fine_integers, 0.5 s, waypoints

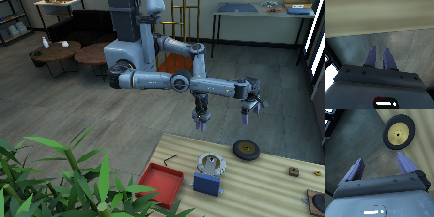R 729 -74 196, 15 8 -98, -43 -89 -14, 94. L 464 -111 69, 0 0 -100, -97 23 0, 24. Base. Camera 706 -1130 1014, -34 72 -60, 92 38 -7
72935,-7427,19581,-29396,6913,-1982,9400,46413,-11091,6857,-19496,24594,12,2361,0,0,0

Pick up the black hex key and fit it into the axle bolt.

72895,-7373,19553,-29413,6912,-1975,9400,46398,-11036,6841,-19496,24590,-11,2360,-151,-998,-2783
